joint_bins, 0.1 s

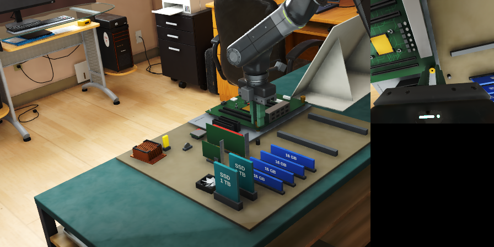R joints -5 47 80 0 53 104, 603 -13 49, 0 0 -100, -99 15 0, 14. Torso joints 475. Base. Camera -230 970 670, 69 -58 -43, -68 -73 -10

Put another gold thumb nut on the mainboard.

128 128 128 128 128 170 0 128 128 128 128
